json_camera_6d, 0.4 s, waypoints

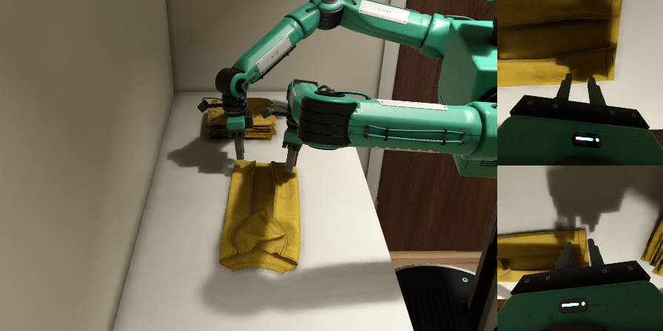R -24 -38 1556, 10 88 46, 2 -47 88, 31. L 116 -2 1492, -12 86 49, 30 -44 84, 32. Base. Camera 862, -1 -84 -54
{"right": {"position": [-0.024, -0.038, 1.556], "rotation": [-0.995, 0.076, 0.066, 0.023, -0.466, 0.884], "gripper": 0.031}, "left": {"position": [0.116, -0.002, 1.492], "rotation": [-0.947, -0.247, 0.207, 0.301, -0.445, 0.844], "gripper": 0.032}, "base": [0.000, 0.000, 0.000]}

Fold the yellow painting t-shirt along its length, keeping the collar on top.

{"right": {"position": [-0.026, -0.038, 1.557], "rotation": [-0.993, 0.054, 0.101, 0.064, -0.466, 0.882], "gripper": 0.031}, "left": {"position": [0.116, -0.035, 1.551], "rotation": [-0.987, -0.158, -0.014, 0.061, -0.460, 0.886], "gripper": 0.032}, "base": [0.000, 0.000, 0.000]}
